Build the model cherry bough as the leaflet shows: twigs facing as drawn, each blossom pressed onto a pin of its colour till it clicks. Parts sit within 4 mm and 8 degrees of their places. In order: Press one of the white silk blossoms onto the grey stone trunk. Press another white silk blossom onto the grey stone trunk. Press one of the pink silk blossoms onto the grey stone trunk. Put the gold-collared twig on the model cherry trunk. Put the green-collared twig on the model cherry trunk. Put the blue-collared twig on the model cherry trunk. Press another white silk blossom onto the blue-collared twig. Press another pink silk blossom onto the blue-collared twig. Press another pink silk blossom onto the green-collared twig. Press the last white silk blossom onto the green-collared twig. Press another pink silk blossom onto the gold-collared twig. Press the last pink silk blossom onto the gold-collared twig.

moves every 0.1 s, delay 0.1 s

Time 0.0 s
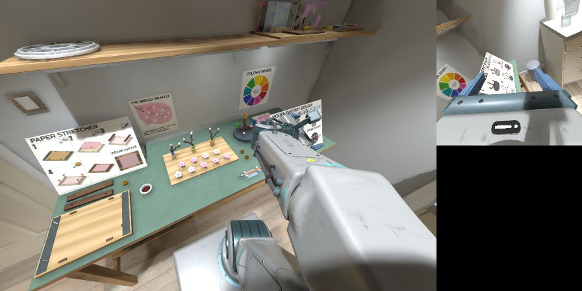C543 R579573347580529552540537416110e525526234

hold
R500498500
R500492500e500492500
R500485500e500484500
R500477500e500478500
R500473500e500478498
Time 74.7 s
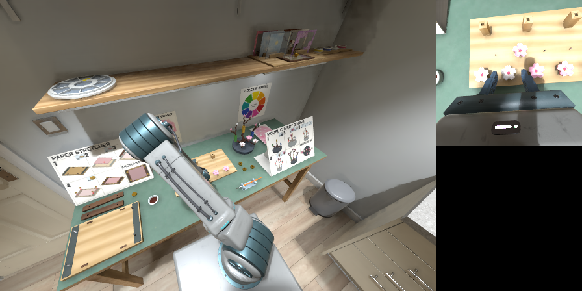C543 R465686370473581552589501546052e459557315

R498510502
hold
R499502501
hold
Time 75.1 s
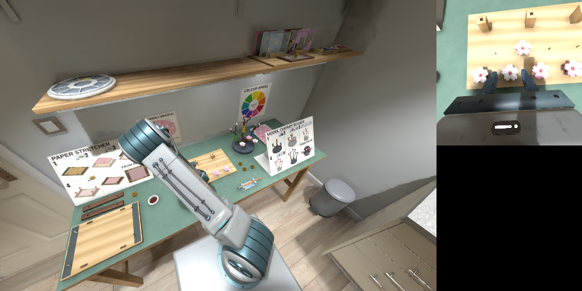C543 R465688370473581551589501546052e457559316

hold
hold
R499506505501501500500
R497512509
R497515507
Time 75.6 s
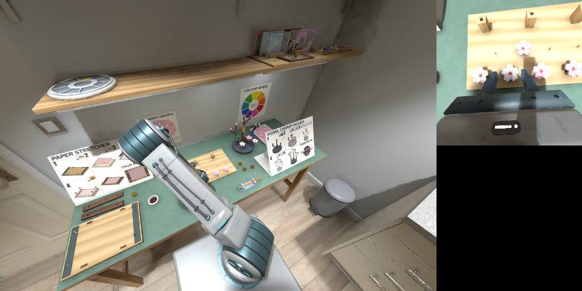C543 R464690372473581552589501545052e455563318

R499512503
R500507500
R500503500
hold
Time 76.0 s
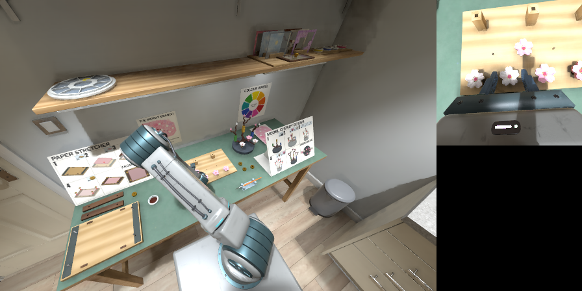C543 R463694373473581552589500545052e454566319

R500500500500500500460
R500500500500500500460
R500500500500500500461
hold
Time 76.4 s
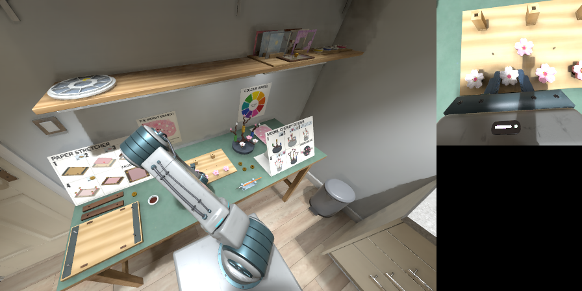C543 R464694373473581552589500545039e454566319

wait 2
R500490500
R501480501
R507469506500501500500
R516464512500503500500
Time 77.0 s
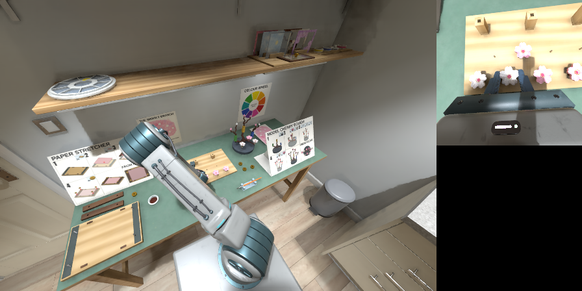C543 R464688374473581553589500545039e458559317

R528463521500504500500e540463505
R537466527500504500500
R543471532499505500500
R545473534500506500500
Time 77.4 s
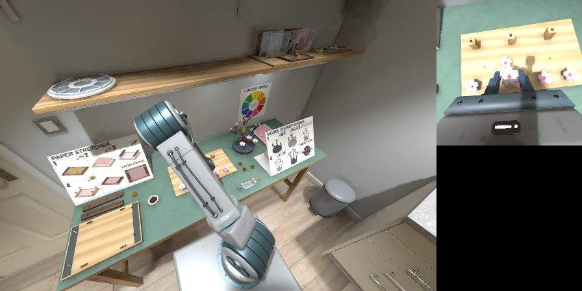C543 R477674384476581554592501539039e474546320

R545474535500507500500
R545474534500507500500
R545474534500507500500
R545474534500507500500
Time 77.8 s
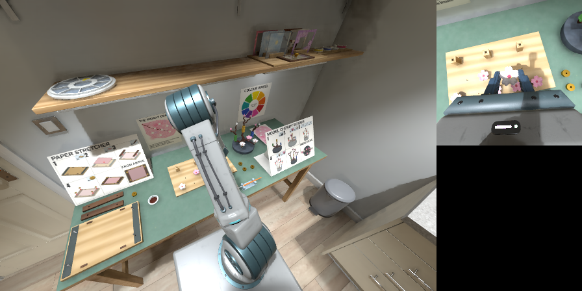C543 R496663398482581556595501530039e491539324

R545474534500507500500
R545475534500508500500
R546475534501508500500
R545475534501508500500
